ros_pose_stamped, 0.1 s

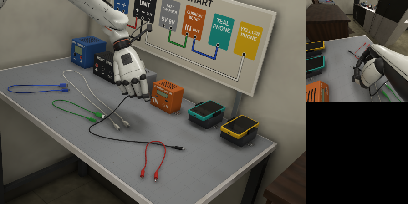R 703 29 107, 45 -7 -89, -31 -95 -8, 0, tips 24 53 155, 26 79 156, 9 64 89, -14 61 80, -31 59 73. Base. Camera 128 -1012 674, 45 78 -44, 89 -44 14
pose: {position: {x: 0.7030, y: 0.0289, z: 0.1071}, orientation: {x: -0.958, y: 0.164, z: -0.234, w: 0.003}}
gripper: {position: 0.0000}
thumb: {thumb_x: 0.0243, thumb_y: 0.0534, thumb_z: 0.1547}
index: {index_x: 0.0259, index_y: 0.0794, index_z: 0.1564}
middle: {middle_x: 0.0093, middle_y: 0.0637, middle_z: 0.0894}
ring: {ring_x: -0.0140, ring_y: 0.0609, ring_z: 0.0797}
little: {little_x: -0.0314, little_y: 0.0590, little_z: 0.0728}
base: {forward: 0.0000, left: 0.0000, turn_left: 0.000}

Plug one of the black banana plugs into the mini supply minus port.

pose: {position: {x: 0.6833, y: 0.0785, z: 0.1072}, orientation: {x: -0.963, y: 0.139, z: -0.229, w: 0.026}}
thumb: {thumb_x: 0.0253, thumb_y: 0.0620, thumb_z: 0.1506}
index: {index_x: 0.0269, index_y: 0.0720, index_z: 0.1526}
middle: {middle_x: 0.0093, middle_y: 0.0639, middle_z: 0.0895}
ring: {ring_x: -0.0142, ring_y: 0.0612, ring_z: 0.0797}
little: {little_x: -0.0304, little_y: 0.0600, little_z: 0.0718}
base: {forward: 0.0001, left: -0.0001, turn_left: 0.000}
